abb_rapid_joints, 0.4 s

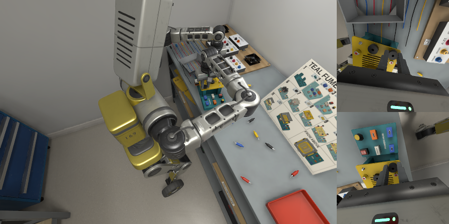R joints 91 5 -89 88 91 -92 10, 406 53 954, 0 0 -100, -95 31 0, 23. L joints 89 27 -86 70 88 -94 -65, 549 159 955, 0 0 -100, 95 -31 0, 23. Torso joints 394. Base. Camera -21 -414 1640, 20 52 -83, 86 -49 -10
T_ROB_R: MoveAbsJ [91.3,5.4,-88.6,87.8,91.1,-91.5,10.3], vmax, fine, tool0;
T_ROB_R: g_MoveTo 23.4;
T_ROB_L: MoveAbsJ [89.5,27.1,-85.8,70.0,88.2,-93.5,-65.1], vmax, fine, tool0;
T_ROB_L: g_MoveTo 23.5;
Set_torso [393.6];
Set_base [0.0,0.0,0.0];

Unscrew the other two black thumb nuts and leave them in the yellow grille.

T_ROB_R: MoveAbsJ [91.0,5.4,-88.2,88.0,90.8,-91.8,-39.0], vmax, fine, tool0;
T_ROB_R: g_MoveTo 0.0;
T_ROB_L: MoveAbsJ [89.4,27.1,-85.6,70.1,88.1,-93.5,-15.6], vmax, fine, tool0;
T_ROB_L: g_MoveTo 0.0;
Set_base [-0.2,0.0,0.0];
